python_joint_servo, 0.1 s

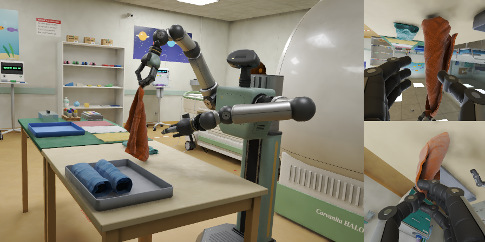R joints 148 0 -130 62 -73 50 11, 641 -64 1182, 37 0 -93, -66 71 -26, 0, tips 0 -8 144, 23 -2 143, 0 10 149, -23 -4 144. L joints 105 63 -111 113 -12 26 -6, 566 82 971, 24 -91 -35, 97 26 -1, 45, tips 0 32 145, 23 -30 146, 0 -31 146, -23 -30 146. Torso joints 574. Base. Camera 1292 1311 1233, -53 -83 -15, -84 53 5
right.servo_j([2.578, -0.002, -2.269, 1.075, -1.280, 0.868, 0.195])
right.gripper.move(0.000)
right.move_thumb(0.000, -0.008, 0.144)
right.move_index(0.023, -0.002, 0.143)
right.move_middle(0.000, 0.010, 0.149)
right.move_ring(-0.023, -0.004, 0.144)
left.servo_j([1.829, 1.102, -1.930, 1.969, -0.204, 0.453, -0.110])
left.gripper.move(0.045)
left.move_thumb(0.000, 0.032, 0.145)
left.move_index(0.023, -0.030, 0.146)
left.move_middle(0.000, -0.031, 0.146)
left.move_ring(-0.023, -0.030, 0.146)
torso.move(0.574)
base.move(0.000, 0.000, 0.000)

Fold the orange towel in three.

right.move_thumb(0.000, 0.002, 0.139)
right.move_index(0.023, -0.002, 0.144)
right.move_middle(0.000, -0.003, 0.144)
right.move_ring(-0.023, -0.004, 0.143)
left.gripper.move(0.044)
left.move_middle(0.000, -0.030, 0.146)
